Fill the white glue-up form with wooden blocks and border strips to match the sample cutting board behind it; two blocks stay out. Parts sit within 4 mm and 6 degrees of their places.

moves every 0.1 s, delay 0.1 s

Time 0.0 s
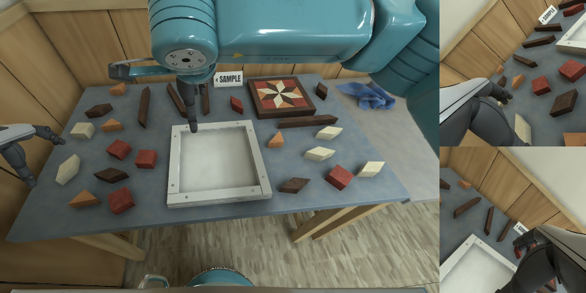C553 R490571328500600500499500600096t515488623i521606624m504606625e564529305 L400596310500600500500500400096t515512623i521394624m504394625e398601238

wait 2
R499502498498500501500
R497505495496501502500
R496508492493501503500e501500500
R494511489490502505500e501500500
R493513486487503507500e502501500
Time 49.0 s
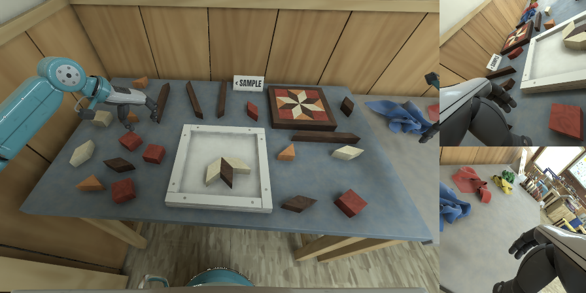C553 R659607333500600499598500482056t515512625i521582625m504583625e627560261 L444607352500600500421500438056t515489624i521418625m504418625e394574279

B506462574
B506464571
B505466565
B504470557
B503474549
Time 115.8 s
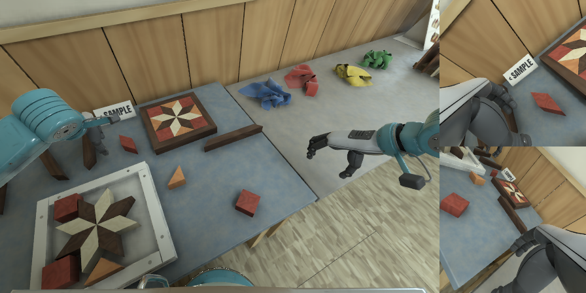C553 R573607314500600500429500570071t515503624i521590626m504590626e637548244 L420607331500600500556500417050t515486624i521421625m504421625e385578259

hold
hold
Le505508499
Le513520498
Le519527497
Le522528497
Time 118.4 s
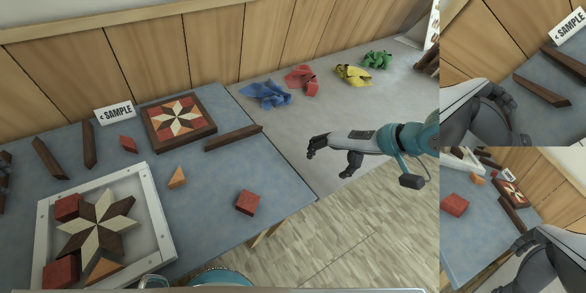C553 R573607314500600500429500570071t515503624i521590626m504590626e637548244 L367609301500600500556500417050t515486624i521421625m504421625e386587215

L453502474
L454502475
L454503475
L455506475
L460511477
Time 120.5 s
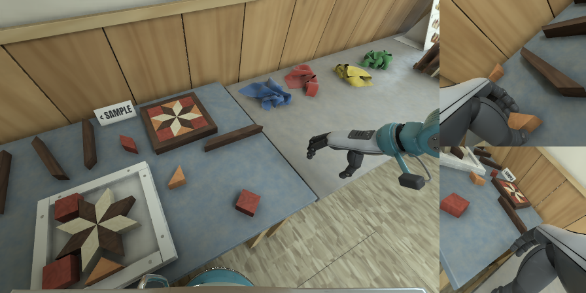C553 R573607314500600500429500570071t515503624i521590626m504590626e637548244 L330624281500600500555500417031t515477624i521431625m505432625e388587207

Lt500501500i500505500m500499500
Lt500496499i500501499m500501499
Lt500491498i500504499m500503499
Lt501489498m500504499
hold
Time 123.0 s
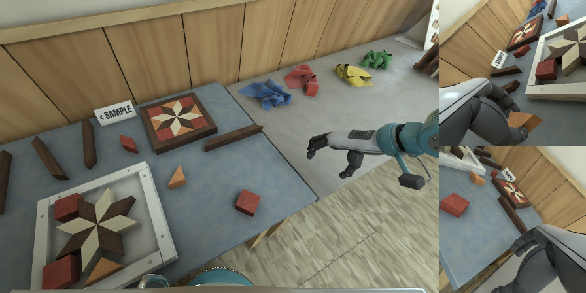C553 R573607314500600500429500570071t515503624i521590626m504590626e637548244 L372606274500600500469500405025t515474624i521435625m504434625e392585195

L532500495500520499500t500489497i499505498
L532500495500520499500t500487497i499506498
L532500495500519499500
L533500495499519500500t500491498i500503499m501505498
L532500495500520500500
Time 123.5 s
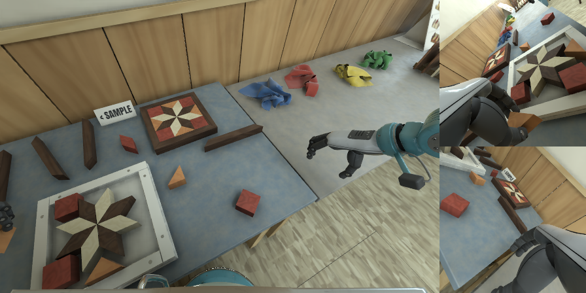C553 R573607314500600500429500570071t515503624i521590626m504590626e637548244 L389606272500600500437500422025t515474624i521435625m504434625e393585193

L532501495500520499500
L530502495500518499500t500490498i499505499
L527504496500516500500
L520507497500513500500m500506498
L514509498500509499500
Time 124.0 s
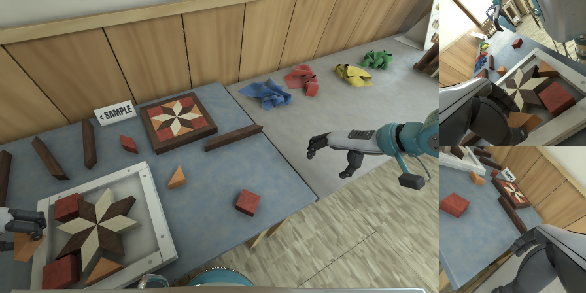C553 R573607314500600500429500570071t515503624i521590626m504590626e637548244 L406607269499600500415500448025t515474624i521435625m504433625e392584194

L507506499
hold
L500500500500500500500t500491498i500504499
hold
L500501500
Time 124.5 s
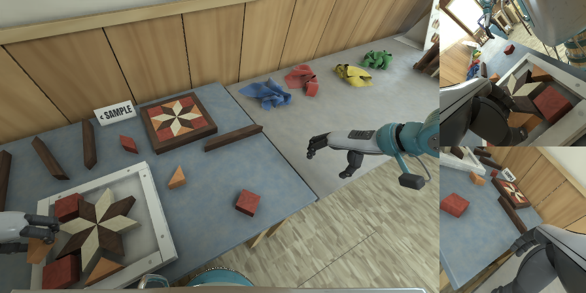C553 R573607314500600500429500570071t515503624i521590626m504590626e637548244 L409610269500600500411500455025t515474624i521435625m504433625e392584195

L500502499500501500500i499504499
L499504497
L499507498499501500500
L500510499
L500513500
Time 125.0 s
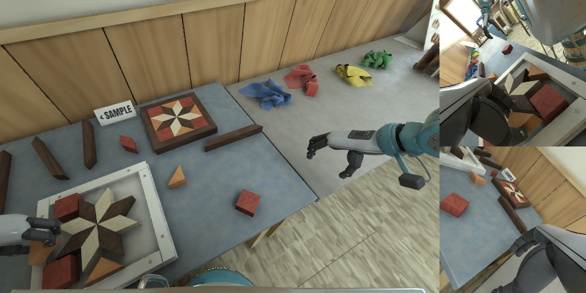C553 R573607314500600500429500570071t515503624i521590626m504590626e637548244 L409612268500600499410500456025t515474624i521435625m504433625e393585194

L500514500
L500513500
L500511500
L500508500
L500505500
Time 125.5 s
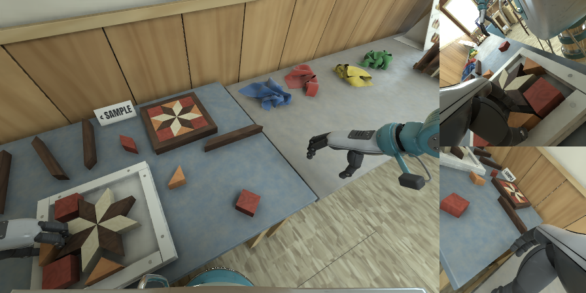C553 R573607314500600500429500570071t515503624i521590626m504590626e637548244 L409619268500600499410500456025t515474624i521435625m504433625e395586193

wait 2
L500501500
hold
Lt500493499i500503500m501504499
Lt500498500i500501500m500501500
Lt500501500i500499500m500499500
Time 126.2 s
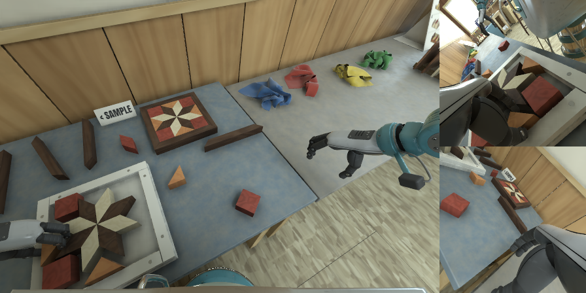C553 R573607314500600500429500570071t515503624i521590626m504590626e637548244 L409619268500600500410500456026t515475624i521435625m504433625e395586193

L499500500t500501500i500498500m500499500
L498500499t500502500i500498500m500498500
L498499499i500498500m500497500
L498497499i500498500
L498493499
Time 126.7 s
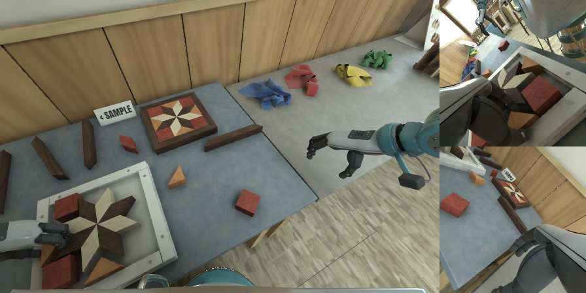C553 R573607314500600500429500570071t515503624i521590626m504590626e637548244 L409619267500600499410500456031t515477625i521432625m504430625e395586192

L499489500
L501487500
L501488500501500500500
L500493500
Li500499500m500499500
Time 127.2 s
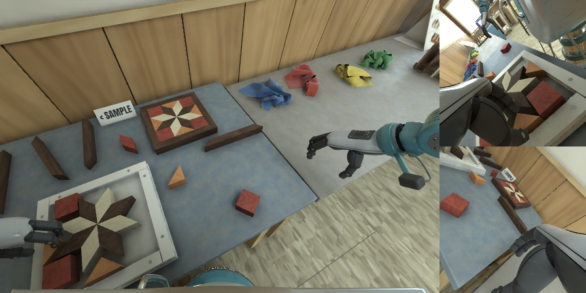C553 R573607314500600500429500570071t515503624i521590626m504590626e637548244 L408614267500600500410500456032t515477625i521431625m504430625e394585193

hold
Li500499500
L500499501t500502500i500497500m500498500
L499494508t500505500i500495500m500495500
L496490517
L493492531
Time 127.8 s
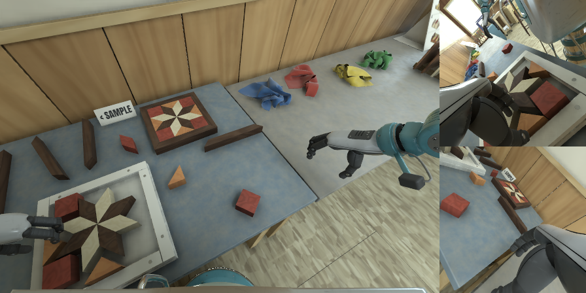C553 R573607314500600500429500570071t515503624i521590626m504590626e637548244 L408612270500600500410500456039t515480625i521426625m504426625e392585195

L491495543
L490497552
L490499555
L489500557
L489500556
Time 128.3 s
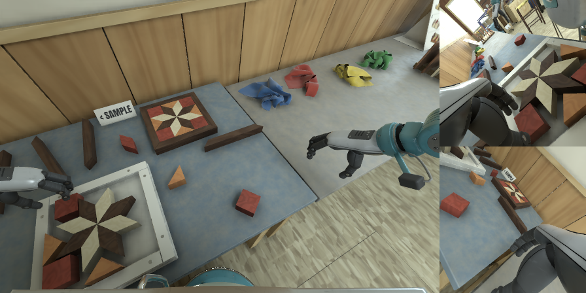C553 R573607314500600500429500570071t515503624i521590626m504590626e637548244 L403610294500600499410500456043t515482625i521425625m504424625e379579216

L489500553501500500500
L490500549e495484546
L489500549
L489500551
L491500553
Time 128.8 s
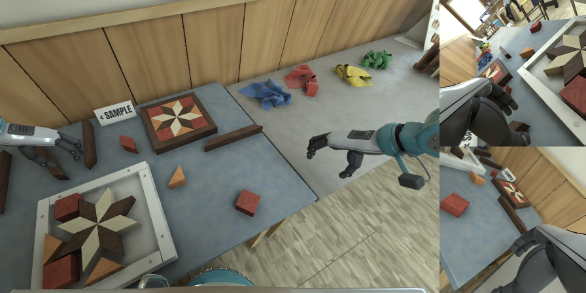C553 R573607314500600500429500570071t515503624i521590626m504590626e637548244 L397610322500600499410500456043t515482625i521425625m504424625e375570242

L491500555
L492503553
L493510547
L496517534
L499521517
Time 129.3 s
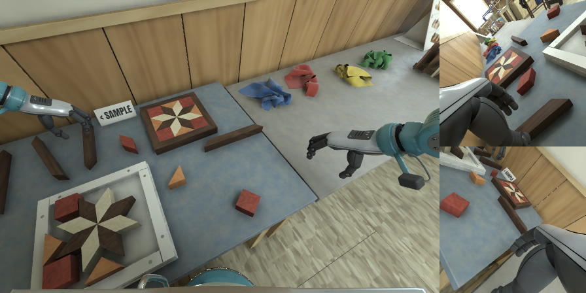C553 R573607314500600500429500570071t515503624i521590626m504590626e637548244 L392613347501600499410501456043t515482625i521425625m504424625e388570272

L501519506
L501511502
hold
hold
hold
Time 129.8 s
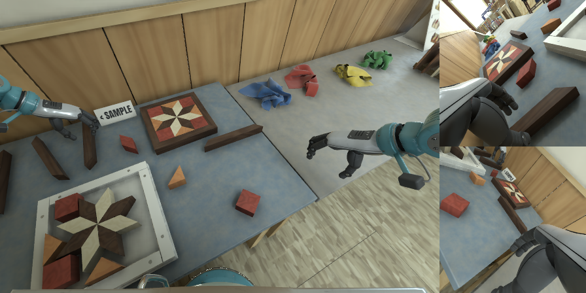C553 R573607314500600500429500570071t515503624i521590626m504590626e637548244 L392619350500600500410500456043t515482625i521425625m504424625e392569277

L500507500t500493500i500505500m500505500
L501514501500501500500
L501514501t500493500i500505500m500505500
L501510500t500494500i500505500m500505500
Lt500495500i500505500m500505500
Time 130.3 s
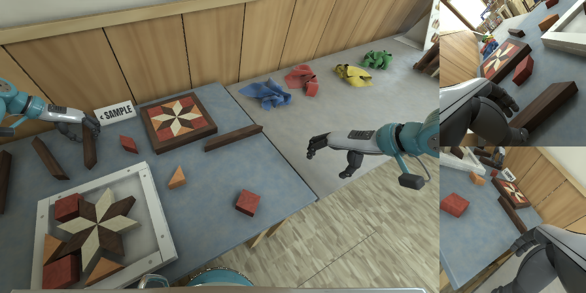C553 R573607314500600500429500570071t515503624i521590626m504590626e637548244 L392623351500600500410500457032t515476625i521430625m504429625e394570279

L500502500t500495500i500505500m500505500
Lt500501500i500505500m500505500
Li500505500m500505500
Li499500500m500505500
Lm500506500
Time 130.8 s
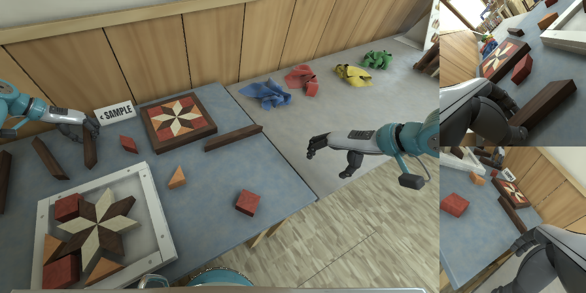C553 R573607314500600500429500570071t515503624i521590626m504590626e637548244 L392624350500600500410500457022t515474625i521437626m504437626e394571279

Lt500497499i500502499m500501499
Lt501490498i500506499m500501499
Lt501484496i500510498m501503498
Lt501482495i500510497m501505498
Lm501506498
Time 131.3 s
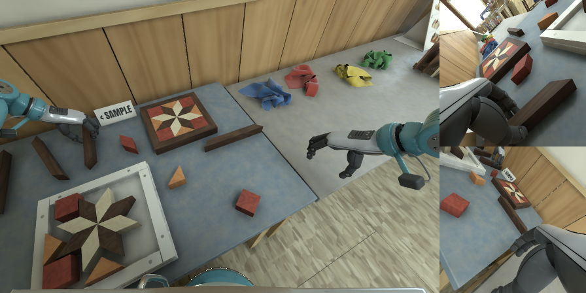C553 R573607314500600500429500570071t515503624i521590626m504590626e637548244 L392624350500600500410500457019t515472624i521438625m504438625e394571279

L500498500i499511497
L500490500
L500478500
L500465500
L500458496
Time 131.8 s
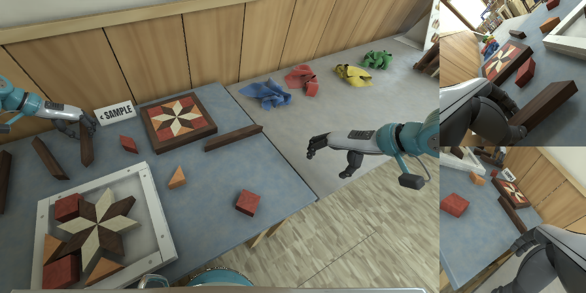C553 R573607314500600500429500570071t515503624i521590626m504590626e637548244 L392618350500600500410500457019t515472624i521438626m505438626e393570278

L502467479
L504482459500499500500
L506493447e467510441
L506497444
L507499447
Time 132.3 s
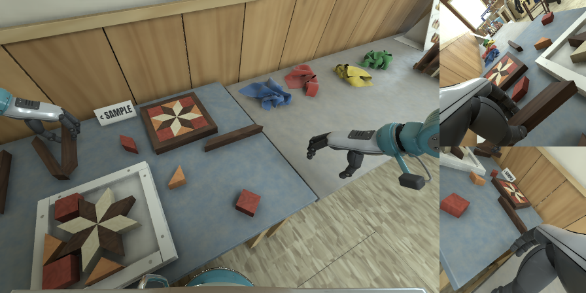C553 R573606314500600500429500570071t515503624i521590626m504590626e637548244 L394606333499600501410499456019t515472624i521438626m505438626e381571261

L507500452
L506500455e488491454
L506500456e495499457
L506501456
L506501452
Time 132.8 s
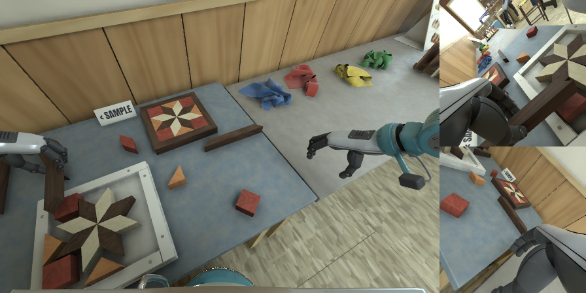C553 R573607314500600500429500570071t515503624i521590626m504590626e637548244 L397606308499600501410500456019t515472624i521438626m505438626e373568233

L505500447
L505500444499499500500t502484496i500511496
L505501443
L505503447
L505505452
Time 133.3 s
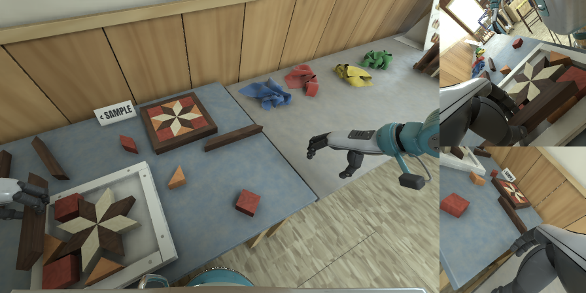C553 R573607314500600500429500570071t515503624i521590626m504590626e637548244 L400606280499600501410500456019t515472624i522439625m505438626e381579208

L504507463
L502510474
L501508486
hold
hold
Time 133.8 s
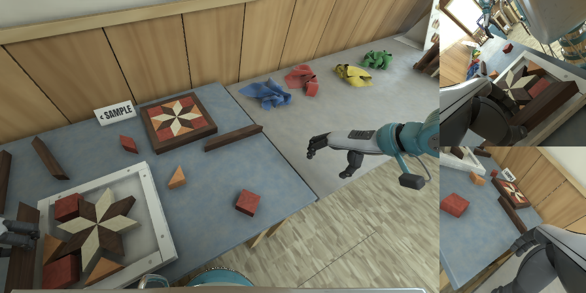C553 R573607314500600500429500570071t515503624i521590626m504590626e637548244 L402609266500600500410500456019t515472625i522439625m505438626e392584193

L500500500
Lt503483495
L500502500500498500500
L501504500500496500500
L501507499
L501510499
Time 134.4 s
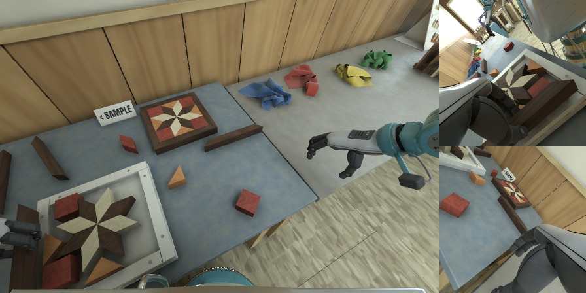C553 R573607314500600500429500570071t515503624i521590626m504590626e637548244 L402611266499600500412500453019t516472624i522439625m505438626e393584193

L501510501
L503507502
L505503503
L506500503
L507500503
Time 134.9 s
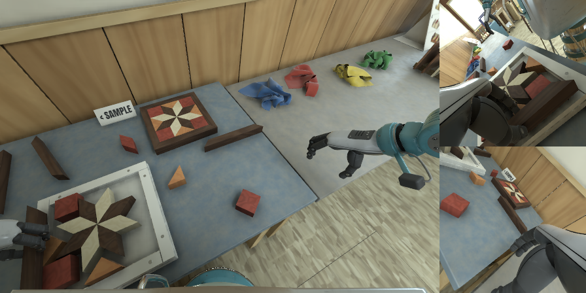C553 R573607314500600500429500570071t515503624i521590626m504590626e637548244 L404614267500600500412500453019t516472624i522439625m505438626e395585192

L507500503
L507499504
L506499503
L505500502
L504500502
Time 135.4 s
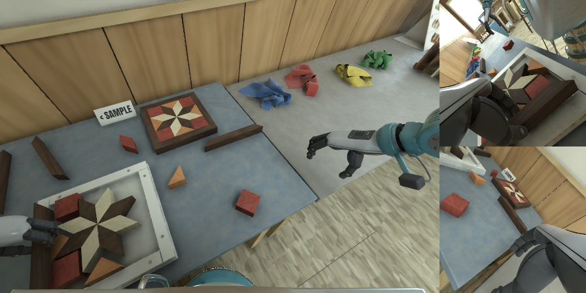C553 R573607314500600500429500570071t515503624i521590626m504590626e637548244 L407614268499600500412499453019t516472624i522439625m505438626e395586193

L503500502
hold
L501501500
L501503500
L500505500
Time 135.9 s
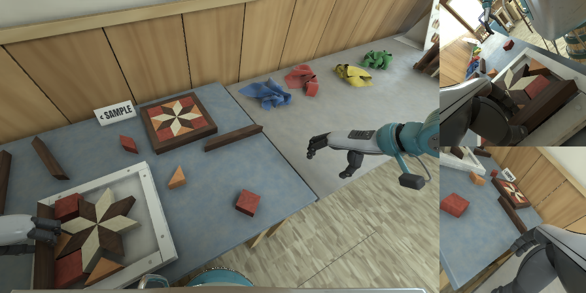C553 R573607314500600500429500570071t515503624i521590626m504590626e637548244 L408615269499600500412500453019t516472624i522439625m505438626e395586194

L500505500
L500503500
hold
hold
L500500500
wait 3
L500501500t502489497i499508497m500504498
Lt501497499i500502499m500501499
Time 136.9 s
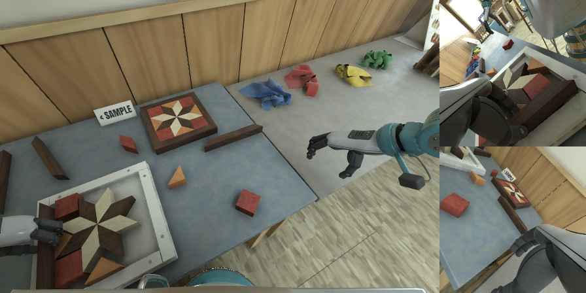C553 R573607314500600500429500570071t515503624i521590626m504590626e637548244 L408616269500600500412500453018t516472624i522439625m505438625e395587193

Lt500501500i500499500m500499500
Lt500501500i500498500m500498500
L500501500t500501500i500497500m500497500
L500500500t500501499i500496500m500497500
L500496500t500505500i500491501m500491501
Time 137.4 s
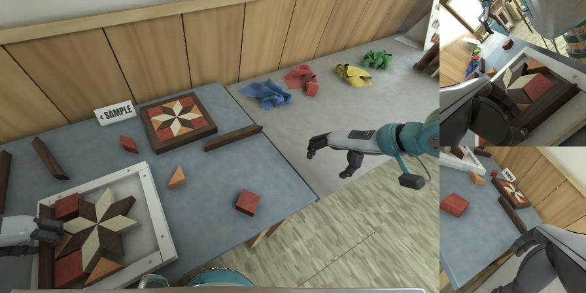C553 R573607314500600500429500570071t515503624i521590626m504590626e637548244 L408616269500600500412500453022t516475625i522438625m505437625e395587193

L500490500t500504500i500489501m500491501
L500487500i500493500m500494500
L500488500i500498500
L500493500
L500498500500500499500t500499500
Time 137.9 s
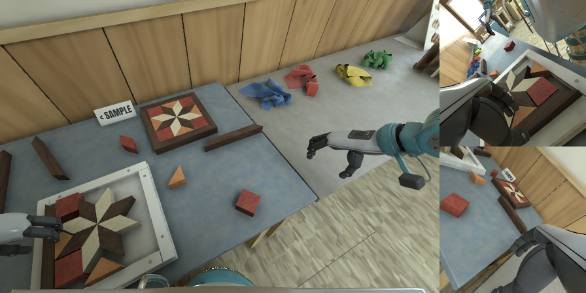C553 R573607314500600500429500570071t515503624i521590626m504590626e637548244 L408612269499600500412500453036t516479624i522428625m505428625e393585194

hold
L500500500
L499499501t500503500i499497500m499498500
L493496507500502500500t499508500i499492500m499492500
L486494515500504500500t499514500i500487500m500487500
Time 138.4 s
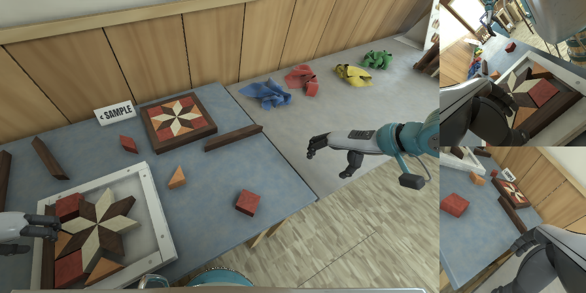C553 R573607314500600500429500570071t515503624i521590626m504590626e637548244 L408611269500600500412500453038t516479624i521427626m504427625e393585194

L479493523500507500500t500515500i500485500m500485500
L475493527500508500500t500511500
L477493525500507501500
L483495519500505501500
L491498510
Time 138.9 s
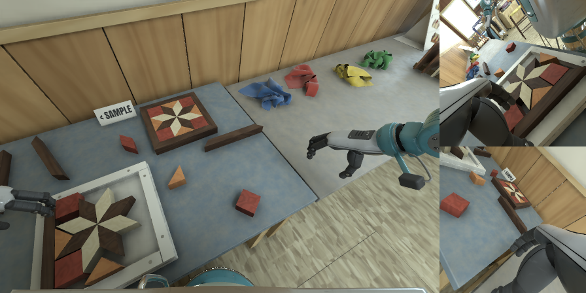C553 R573607314500600500429500570071t515503624i521590626m504590626e637548244 L398607280500600500407500463069t515495625i521411626m504411625e382580208

hold
L500500500
hold
B500501500
B496508500
B490521499
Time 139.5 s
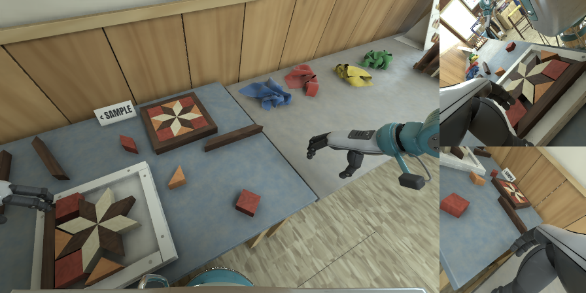C553 R572607314500600500429500570071t515503624i521590626m504590626e637548244 L395607282500600500406500465071t515496624i521410626m504410625e380578211

B483535498
B479544498
B477548498
B478546497
B481538497
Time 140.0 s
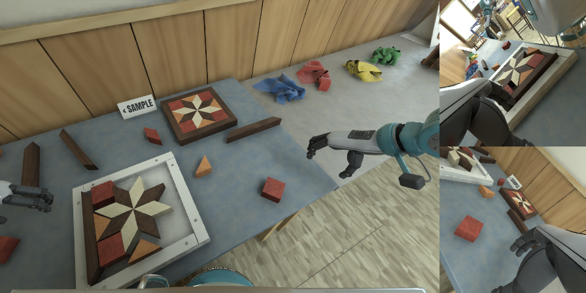C553 R573607314500600500429500570071t515503624i521590626m504590626e640548246 L396607283500600500406500465071t515496624i521410626m504410625e383578212

B487526499
B495512500
hold
hold
hold
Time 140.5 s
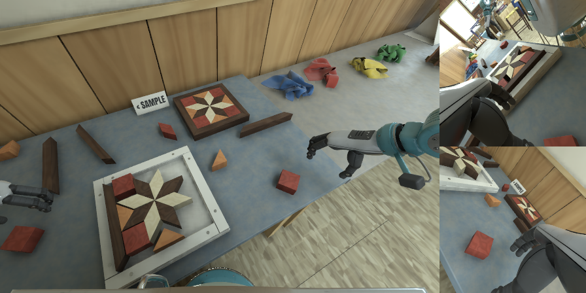C553 R573607314500600500429500570071t515503624i521590626m504590626e637548244 L395607282500600500406500465071t515496624i521410626m504410625e380578210

hold
hold
hold
hold
hold
